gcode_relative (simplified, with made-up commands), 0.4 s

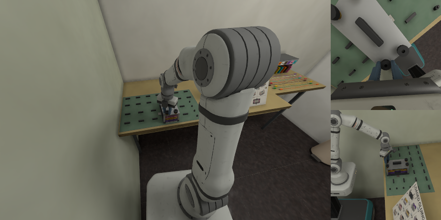R 477 82 951, 0 0 -100, -53 -85 0, 26. Camera 4 142 1456, 70 -7 -72, -10 -99 0

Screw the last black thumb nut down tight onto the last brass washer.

G91 G1 X0.1 Y-0.5 Z0.9 A-0.4 B0.3 C-47.8 S14.8
